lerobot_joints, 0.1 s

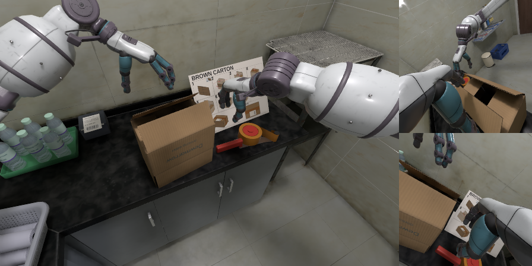R joints 89 45 -78 112 52 -58 41, 715 -49 257, 10 6 -99, 85 51 12, 55, tips 22 20 153, 30 96 154, 6 96 154. L joints 76 49 -42 94 102 -85 -42, 693 229 356, -1 -9 -100, -16 98 -9, 119, tips 22 14 151, 30 -130 153, 6 -131 154. Torso joints 525. Base. Head 6 46. Camera 161 8 702, 69 7 -72, 10 -100 0
{"right_j1.pos": 89.3, "right_j2.pos": 45.1, "right_j3.pos": -78.3, "right_j4.pos": 111.8, "right_j5.pos": 51.8, "right_j6.pos": -58.3, "right_j7.pos": 41.0, "right_grip.pos": 46, "right_thumb_x.pos": 21.7, "right_thumb_y.pos": 20.3, "right_thumb_z.pos": 152.8, "right_index_x.pos": 29.8, "right_index_y.pos": 95.7, "right_index_z.pos": 154.4, "right_middle_x.pos": 5.9, "right_middle_y.pos": 95.9, "right_middle_z.pos": 154.4, "left_j1.pos": 76.1, "left_j2.pos": 49.3, "left_j3.pos": -42.1, "left_j4.pos": 94.5, "left_j5.pos": 101.9, "left_j6.pos": -84.7, "left_j7.pos": -42.3, "left_grip.pos": 100, "left_thumb_x.pos": 21.5, "left_thumb_y.pos": 14.0, "left_thumb_z.pos": 151.5, "left_index_x.pos": 29.6, "left_index_y.pos": -129.8, "left_index_z.pos": 153.3, "left_middle_x.pos": 6.0, "left_middle_y.pos": -130.8, "left_middle_z.pos": 154.1, "t1.pos": 525.4, "forward.pos": 0.0, "left.pos": 0.0, "turn_left.pos": 0.0, "pan.pos": 5.7, "tilt.pos": 45.8}

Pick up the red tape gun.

{"right_j1.pos": 86.5, "right_j2.pos": 44.7, "right_j3.pos": -80.0, "right_j4.pos": 107.3, "right_j5.pos": 50.9, "right_j6.pos": -55.7, "right_j7.pos": 39.0, "right_grip.pos": 46, "right_thumb_x.pos": 21.6, "right_thumb_y.pos": 20.2, "right_thumb_z.pos": 152.8, "right_index_x.pos": 29.9, "right_index_y.pos": 96.3, "right_index_z.pos": 154.3, "right_middle_x.pos": 5.9, "right_middle_y.pos": 96.1, "right_middle_z.pos": 154.4, "left_j1.pos": 74.4, "left_j2.pos": 50.3, "left_j3.pos": -40.8, "left_j4.pos": 97.2, "left_j5.pos": 103.7, "left_j6.pos": -85.4, "left_j7.pos": -51.1, "left_grip.pos": 100, "left_thumb_x.pos": 21.4, "left_thumb_y.pos": 14.8, "left_thumb_z.pos": 151.5, "left_index_x.pos": 29.5, "left_index_y.pos": -129.8, "left_index_z.pos": 153.4, "left_middle_x.pos": 5.9, "left_middle_y.pos": -131.4, "left_middle_z.pos": 154.3, "t1.pos": 526.1, "forward.pos": 0.1, "left.pos": 0.0, "turn_left.pos": 0.0, "pan.pos": 5.7, "tilt.pos": 45.8}
